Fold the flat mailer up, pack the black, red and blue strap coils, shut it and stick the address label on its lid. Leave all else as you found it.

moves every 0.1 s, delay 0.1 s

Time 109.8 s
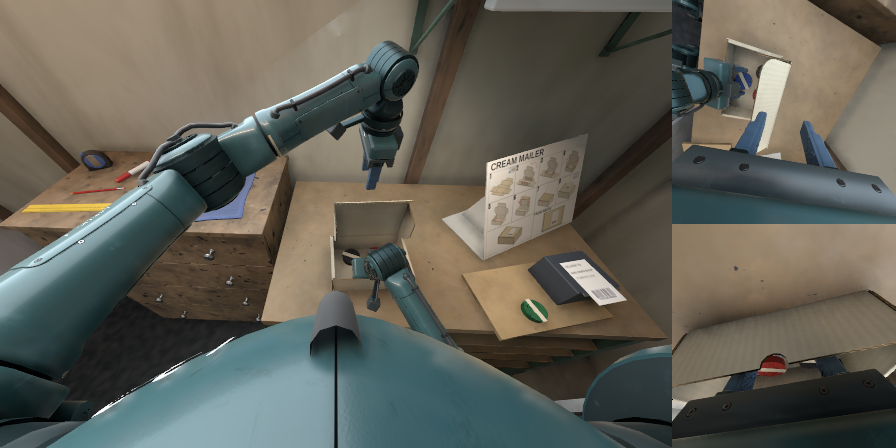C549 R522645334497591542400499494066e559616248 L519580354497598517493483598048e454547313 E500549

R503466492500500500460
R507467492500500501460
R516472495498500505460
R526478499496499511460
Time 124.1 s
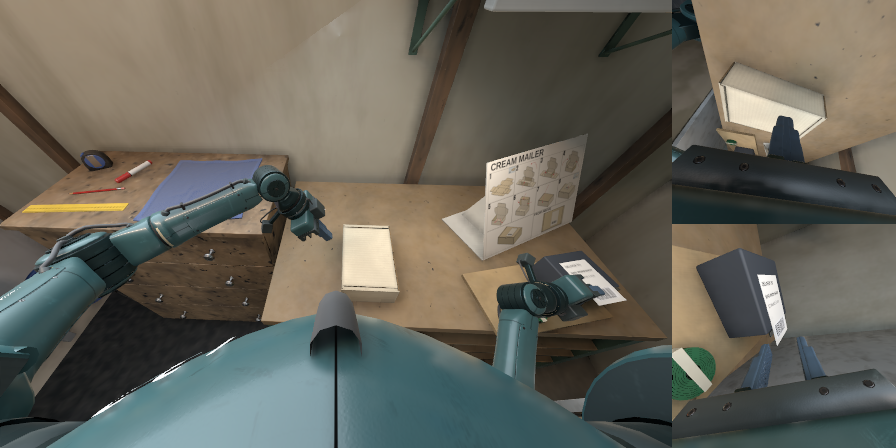C549 R644624306596525515525403504029e556617231 L496618342552586504493500600000e406576296 E500549

R527512502
R524507502
R518503502500500500474
R510500501
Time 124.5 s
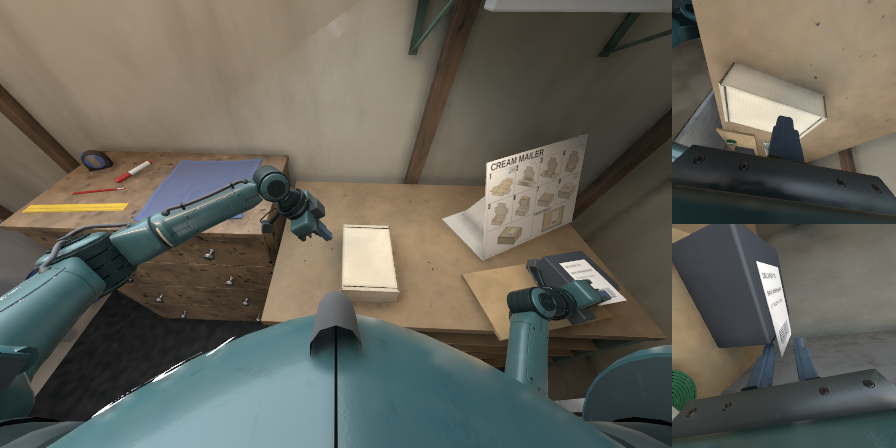C549 R654629306596523515522403504022e563617233 L496618342551586504493500600000e406576296 E500549

R504498501
R500497500
hold
R500498500
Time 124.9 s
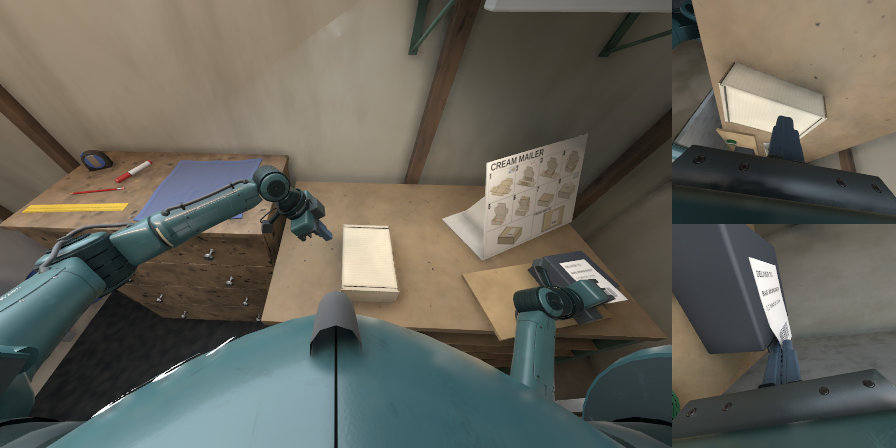C549 R656628307596523515522403504000e563617233 L496618342551586504493500600000e406576296 E500549

R500498500
R500498500
R499496500500500499500
R496488500501500497500
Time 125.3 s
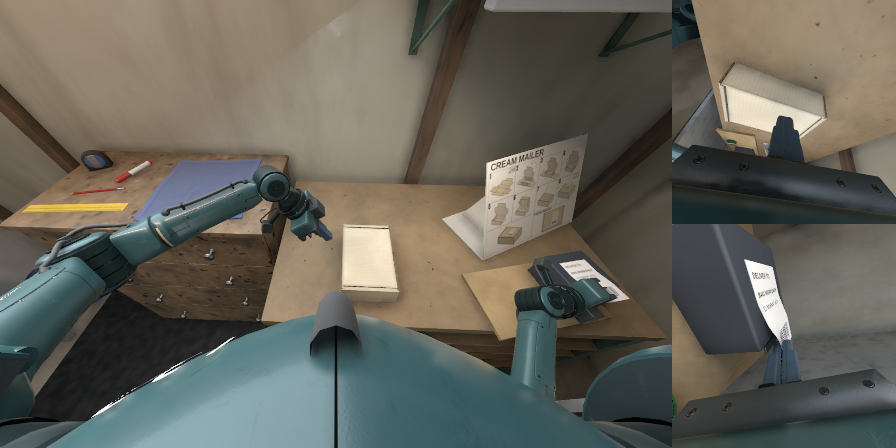C549 R656627307596523515522403504000e563617233 L496619342551586504493500600000e406576296 E500549

R493481499501500495500
R493479499501500494500
R494482499501500495500
R497490500500500497500
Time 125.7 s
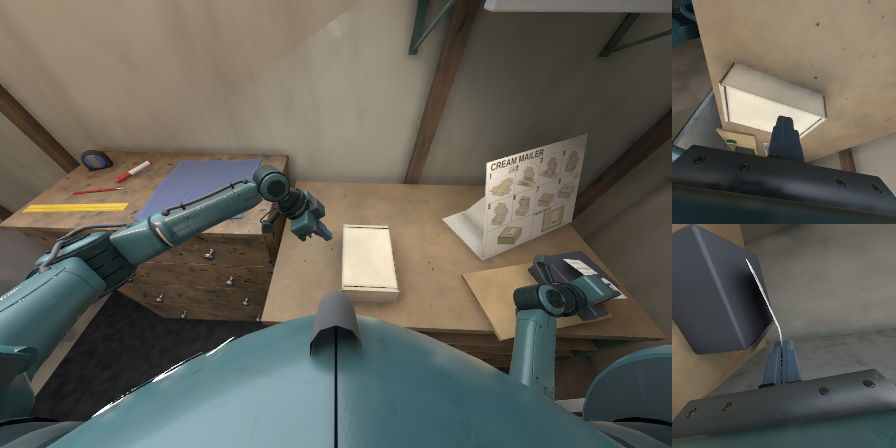C549 R654619306598516516516401502000e562617232 L496618342551586504493500600000e406576296 E500549

hold
hold
hold
R485498504499495502500
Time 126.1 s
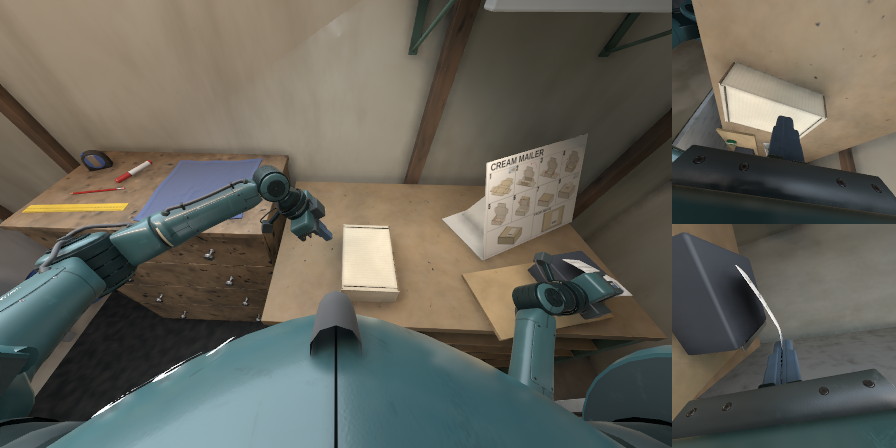C549 R653618306598514516514401503000e561617232 L496618342551586504493500600000e406576296 E500549

R467496509498489504500
R451495513497484506500e485498476
R441493517496481507500e486497473
R436493519496479508500e488495475 L500500500
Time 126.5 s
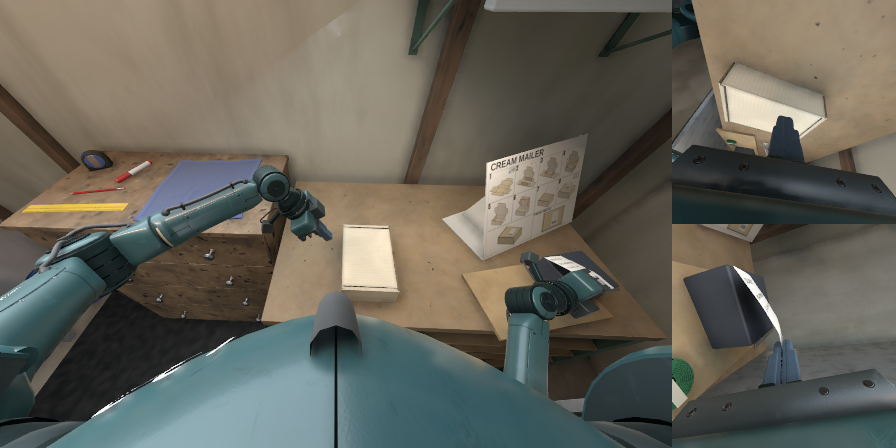C549 R638616310593521532519402509000e556616223 L496618342551586504493500600000e406576296 E500549

R434493519496479509500
R433493519495478509500
R433494520495478509500
R433496521495478508500
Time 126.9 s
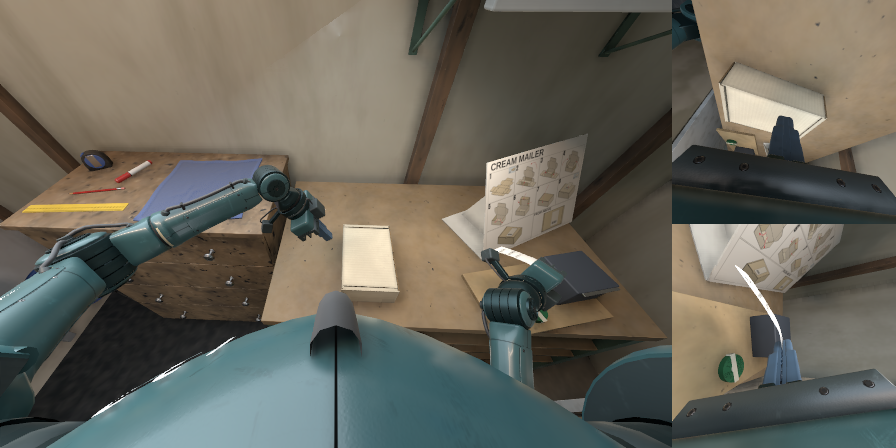C549 R610613318575535556526406523000e552614215 L496618342551586504493500600000e406576296 E500549

R434497522495477507500
R433500523495476505500
R433502523495475504500 L501501500499500499500
R433504524495475503500e508503510 L509503502496501496500
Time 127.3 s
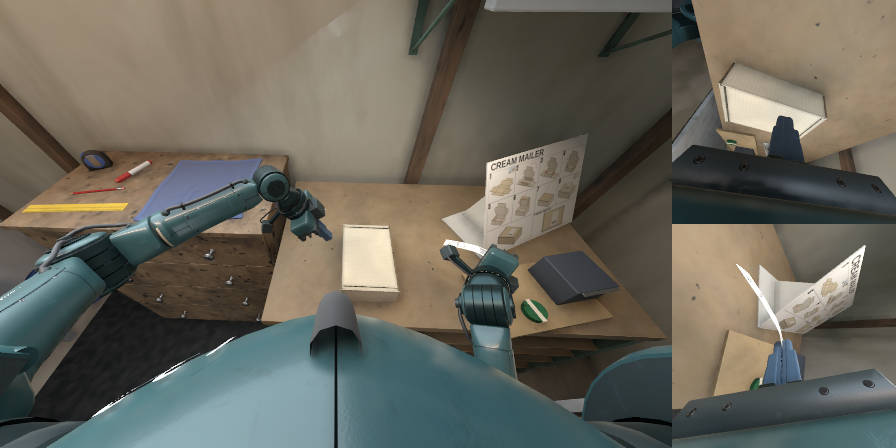C549 R582612327550545574524411538000e555614216 L496619342552586504493500600000e406576296 E500549

R434505524496475503500e508504516 L518506505493503493500
R433506524496475503500e509505522 L525509507490505490500
R434507523495475502500e508505526 L527511507489505489500
R440511518496480502500e502504523 L523509506491504491500
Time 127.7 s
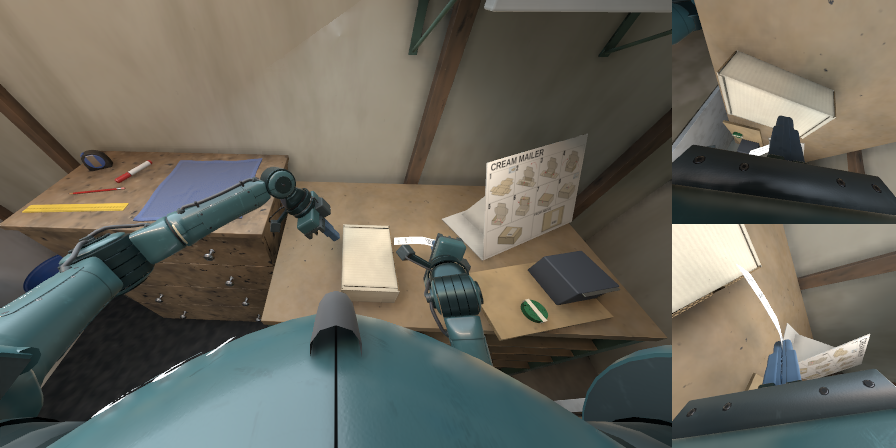C549 R554614337520551584511414550000e557616224 L504621344561579491499513599000e416580298 E500549

R447517513497485502500e503502518 L517506505493503493500
R461519506498491501500e508501512 L510503502496501496500
R476517502e510500507
R488510500e507500503 L500500500
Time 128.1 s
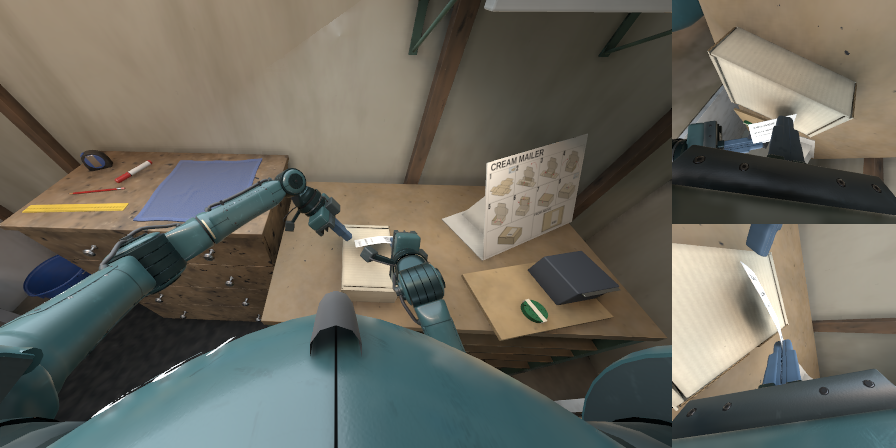C549 R534621341503555583502416555000e559617229 L511624345566573482504521598000e422581300 E500549

R496504500e503500501
R500501500
hold
hold
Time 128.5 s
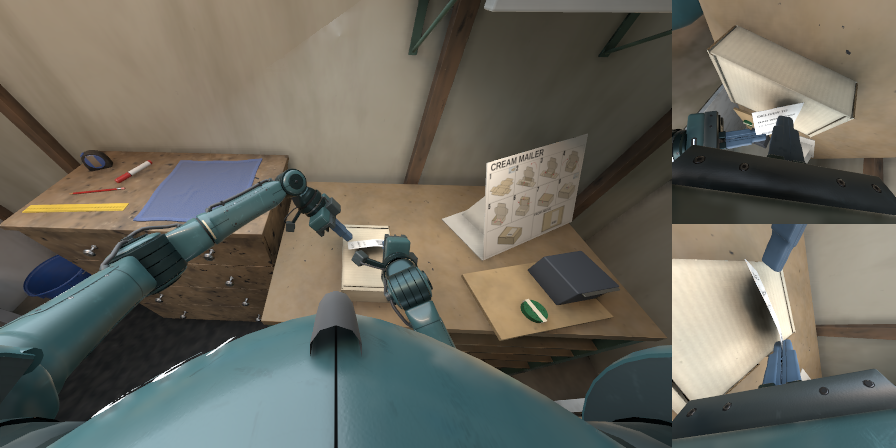C549 R532623341503555584502416555000e560617230 L510624345566573482503521598000e422581300 E500549

hold
R503509499
R506517498 L501501500
R505516497 L504507500
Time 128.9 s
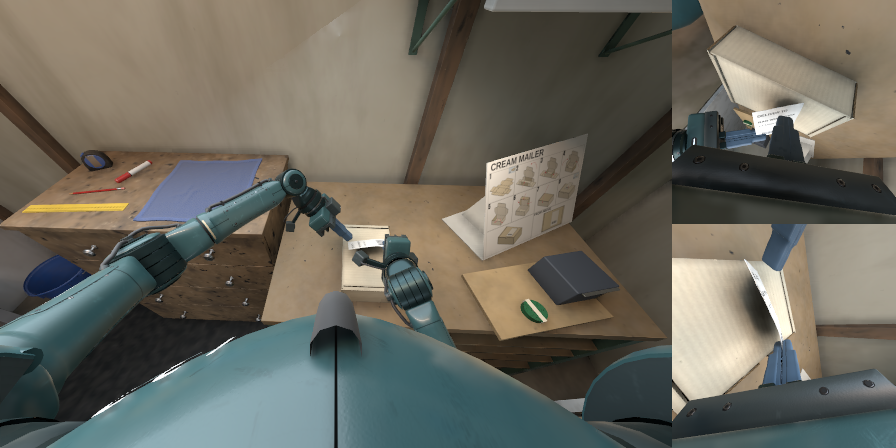C549 R533625341503555583502417555000e561616228 L511624345566573482503521598000e422581300 E500549

R502510499 L507514500
R500508499 L508517499
R500507499 L507517499
R500505499 L505515500
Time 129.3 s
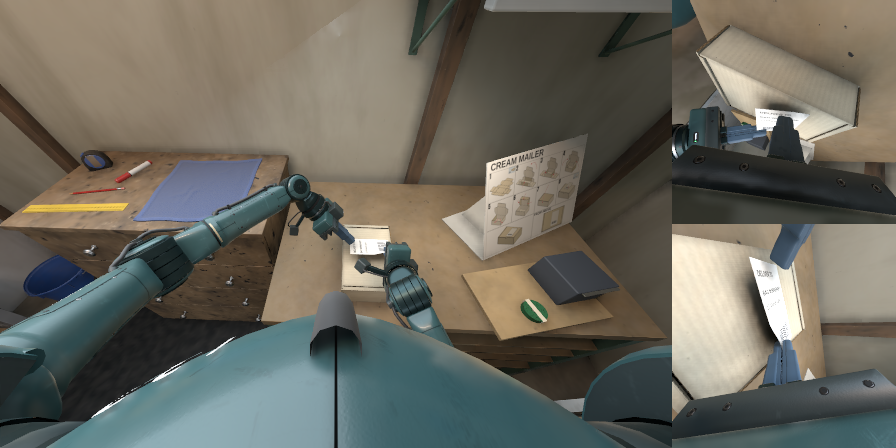C549 R534630340503555584502416555000e562616227 L513629345566573482503521598000e426584299 E500549

R500502500 L503513500
L502507500
L500506499
hold
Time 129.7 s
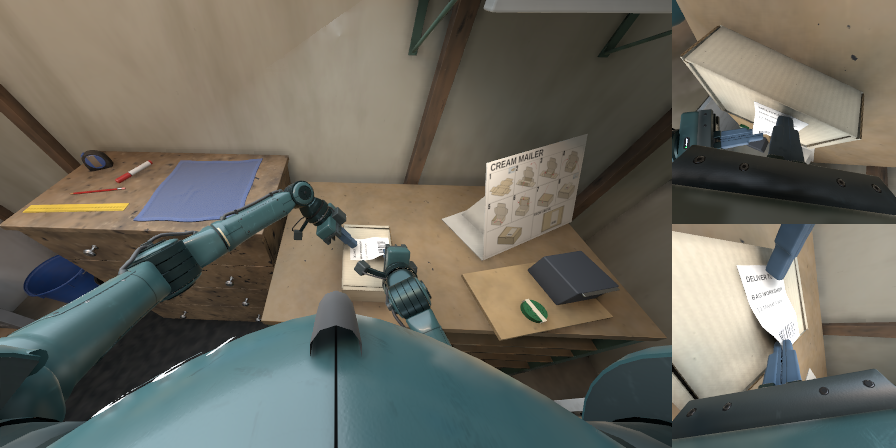C549 R534631340503555584502416555000e562616227 L515632346567572482504521598000e428585299 E500549

hold
hold
hold
R501500502
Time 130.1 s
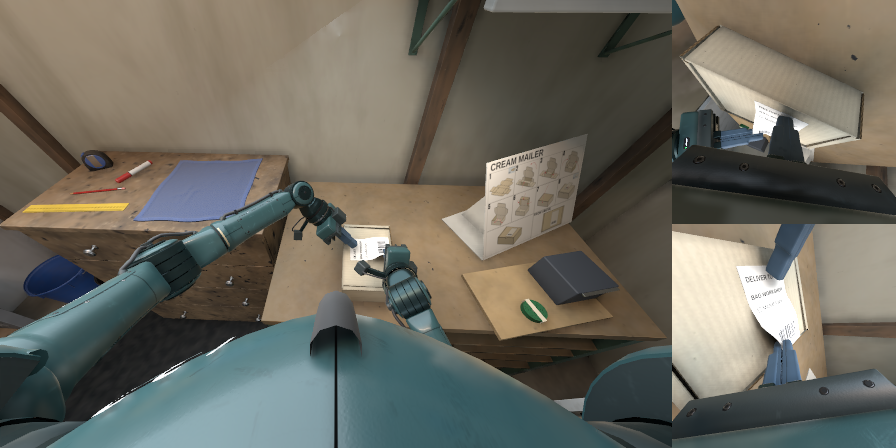C549 R534630340503555583502416555000e562616227 L515632346567572482503521598000e428585299 E500549

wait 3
R500500502501500500513
hold
hold
R500501500
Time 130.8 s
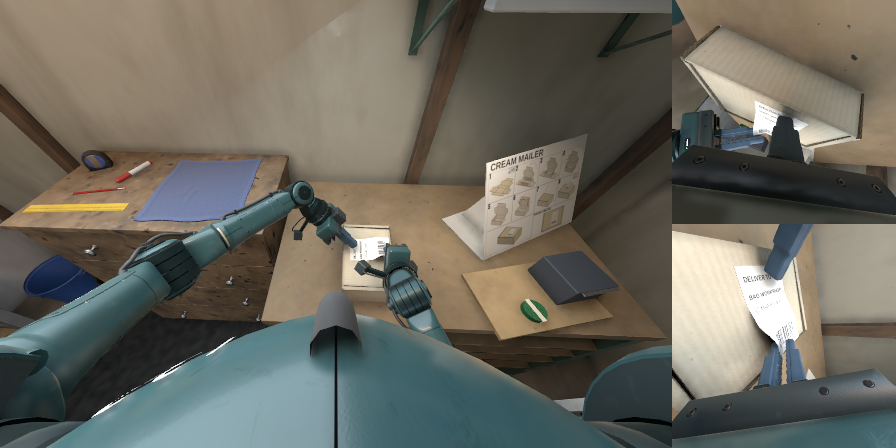C549 R534630341503554584502416554013e562616227 L515632346567572482504521598000e427585299 E500549

R502499499499500500505
R506497498
R516495495500501500500
R530495491501502500500
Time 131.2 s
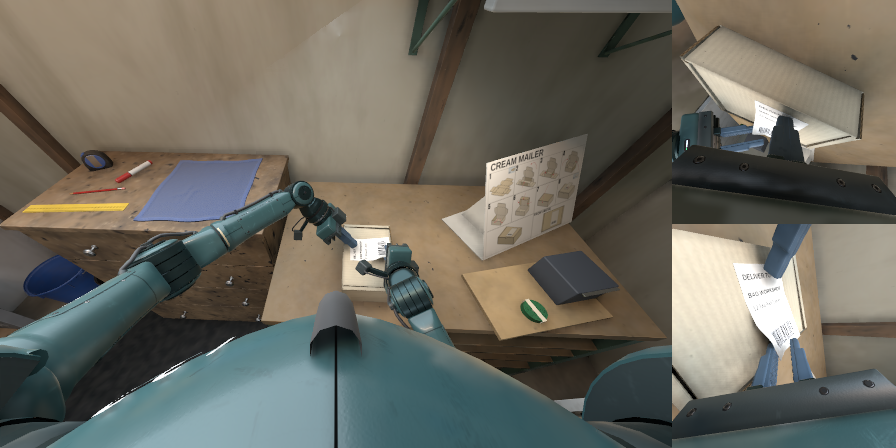C549 R536629340503555584502416555018e565616226 L515632346567572482504521598000e428585299 E500549

R541492490501506500532e518495484
R547488492502511499500e508496485
R546486494503515499500e498498488 L503502498503500501524
R543485496503517499500e492500493 L509496495510500501500
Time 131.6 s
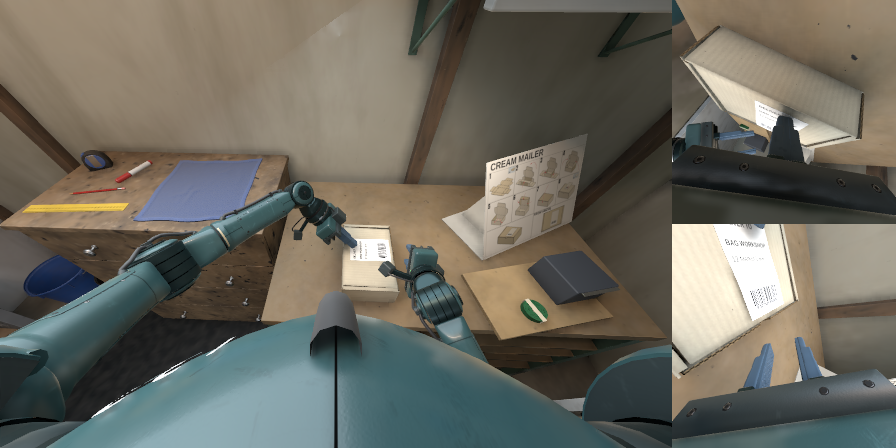C549 R553625336513553584507415552040e569614220 L515632346567572483503520598000e427585299 E500549

R539485497503517499500e488501497 L514494493514501500500
R536485497503516498500e488501500 L516498495514501500500
R532487498503514498500e490501502 L511506498509500500500
R526490499502511499500e492502503 L506510500
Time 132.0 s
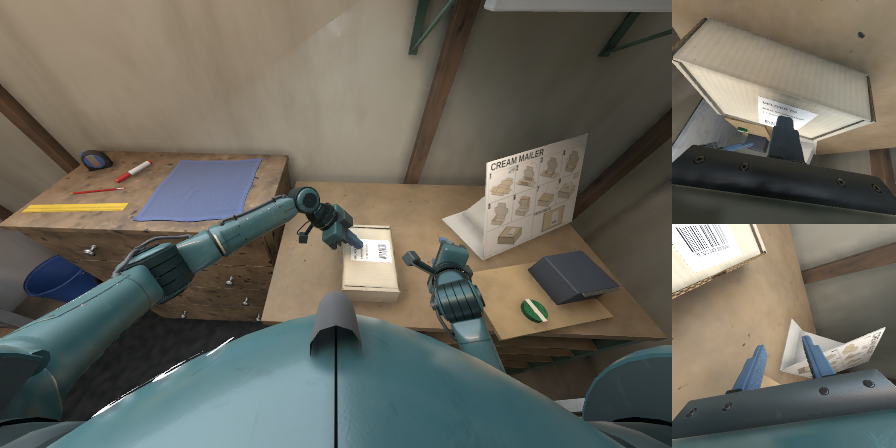C549 R569619335533549581518413545050e565614219 L520631343567574496504502600002e425586297 E500549

R517494499501507500500 L505504501501500500500
R507497499501504500500 L509495500
R502500501 L515493500
L518498499
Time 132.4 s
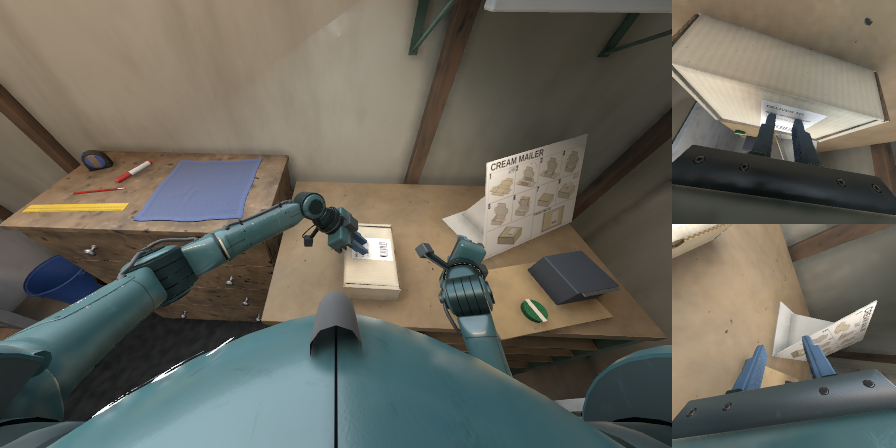C549 R575616334540547579522412542050e563615220 L523631343567574497504500600024e428586298 E500549

L514506499
L507510500
L504505500
L509495500
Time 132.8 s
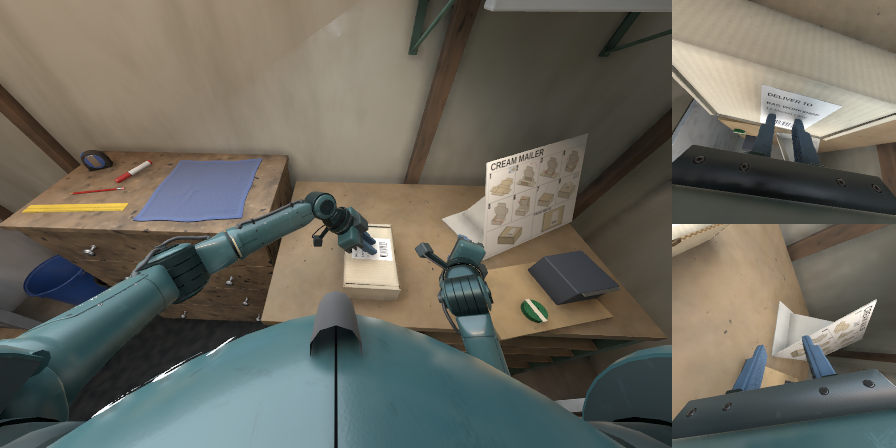C549 R575617334540547579521412542050e563615220 L528632343567574497504500600024e432587298 E500549

L516493500500500500500
L518497500
L513505499
L506509500
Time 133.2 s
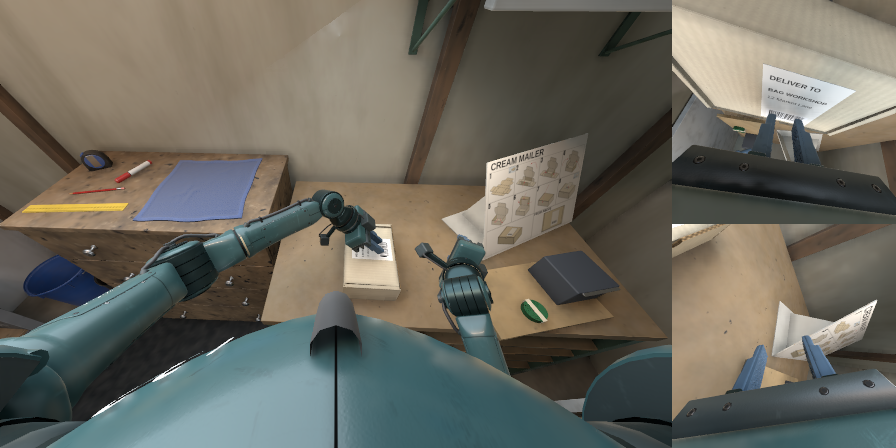C549 R575617334540547579521412542050e563615220 L534631343567574497504500600024e437586299 E500549

L501509500
hold
L495501500
L489492500e487495503
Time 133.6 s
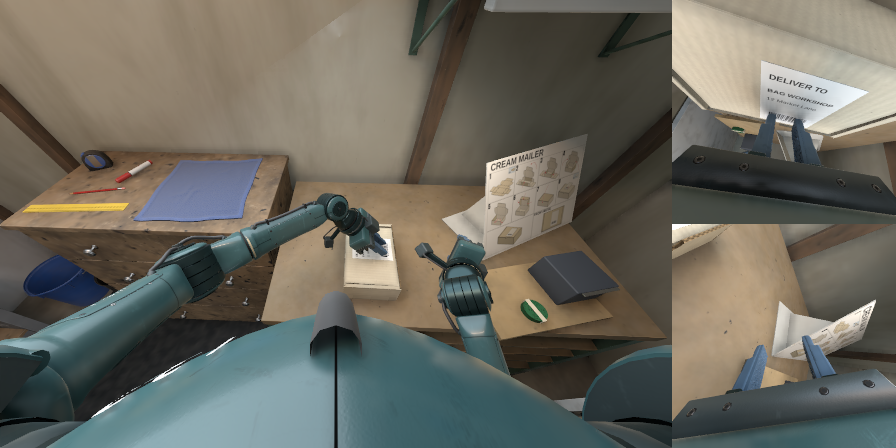C549 R575617334540547579521412542050e564615220 L535632343568574498504500600024e437587299 E500549

L477487501
L465486501
L456495501
L455505501
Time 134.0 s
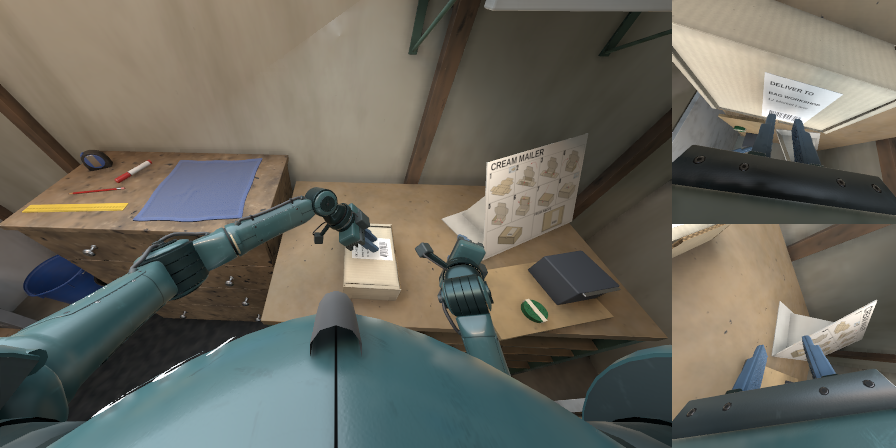C549 R575617334540547579521412542050e564615220 L524628343567574498504500600024e425585298 E500549

L464512500
L480515500
L493512500
hold
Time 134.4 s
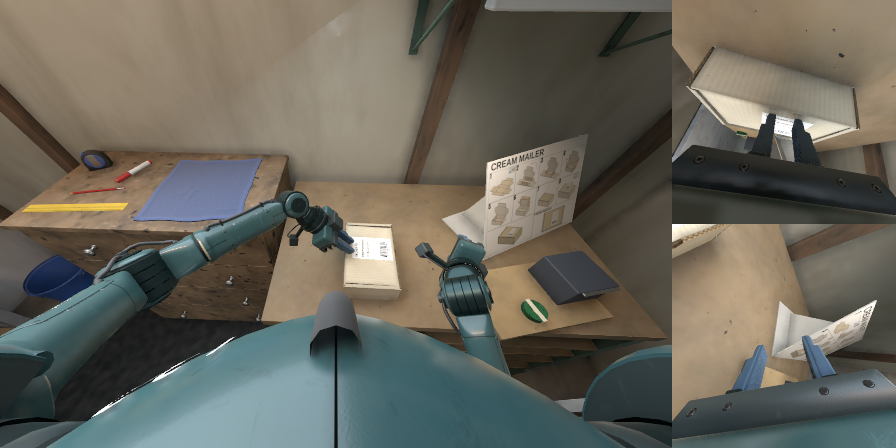C549 R575616334540547579521412542050e564615220 L512632344568574497504500600023e418586295 E500549

L496502500
L491491500
L484479498499500501536
L477468495500500500500e473485498
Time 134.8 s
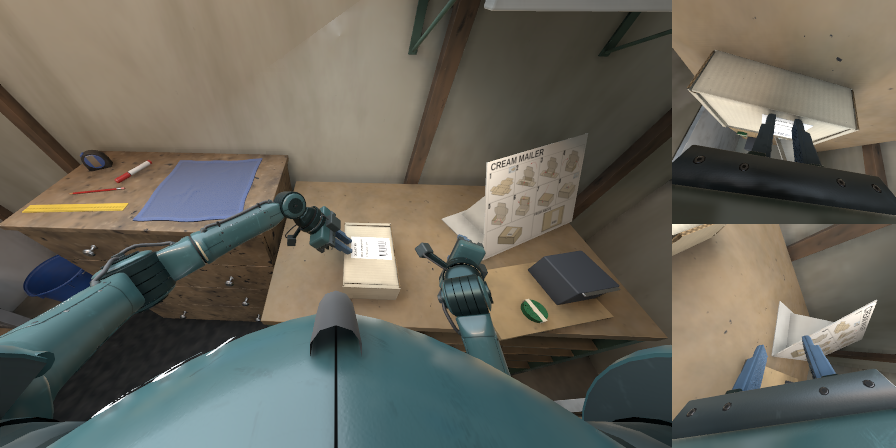C549 R575617334540547579521412542050e563615220 L509629343567574497504500600024e414585294 E500549

L469468492
L464473489
L467480489
L473486491
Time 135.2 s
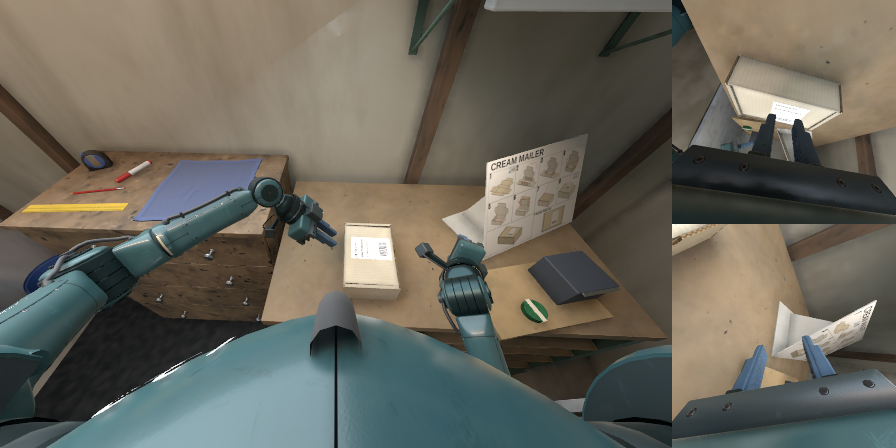C549 R575617334540547579521412542050e564615220 L496618340567574498504500600032e401579290 E500549

L483491494
L493496497
hold
hold
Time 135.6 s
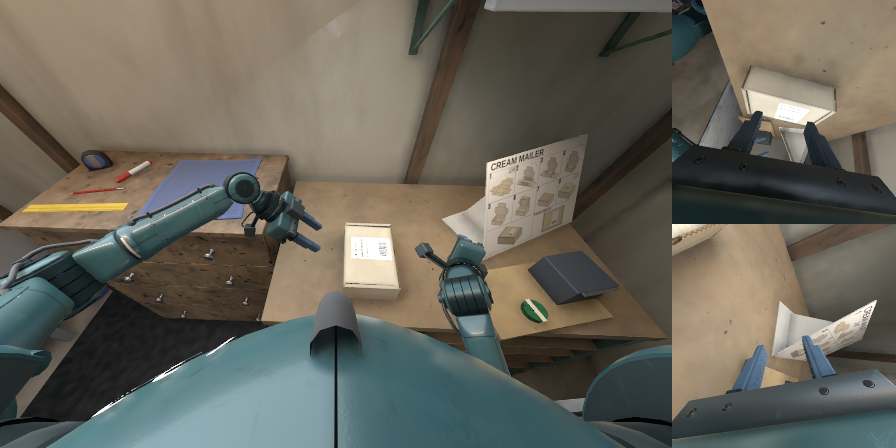C549 R575617334540547579521412542050e564615220 L490614338567574497504500600060e397578288 E500549

hold
hold
R499500499
hold
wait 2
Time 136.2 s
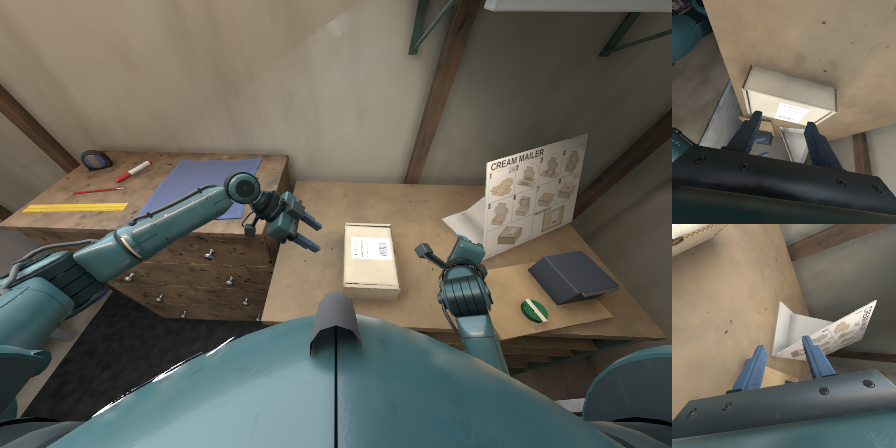C549 R574617334540547579521412542050e563615220 L490614338567574497504500600060e397578288 E500549

hold
hold
hold
hold
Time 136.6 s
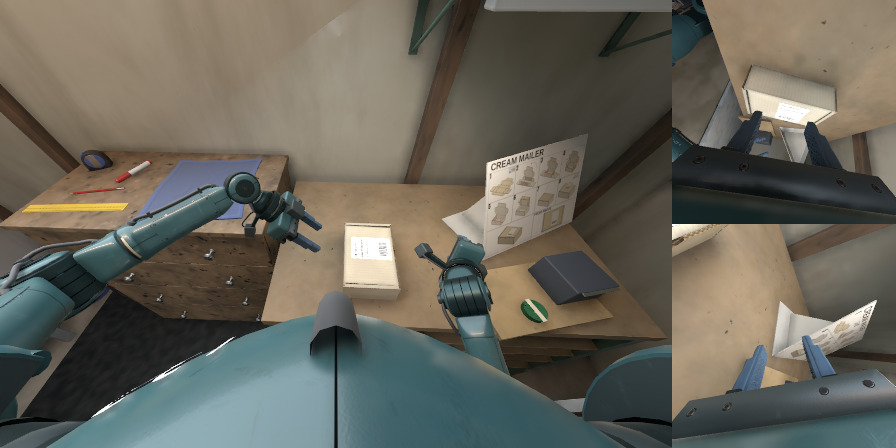C549 R574617334540547579521412542050e563615220 L490614338567574497504500600060e397578288 E500549

hold
hold
hold
hold
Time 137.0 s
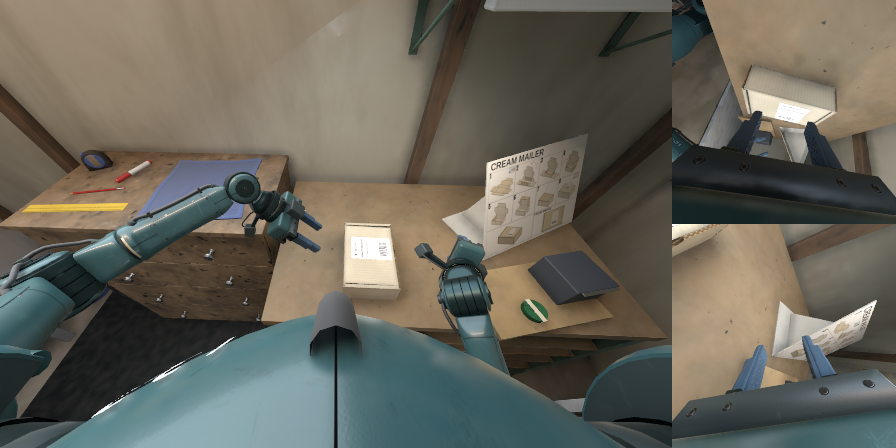C549 R574617334540547579521412542050e563615220 L490614338567574497504500600060e397578288 E500549

done
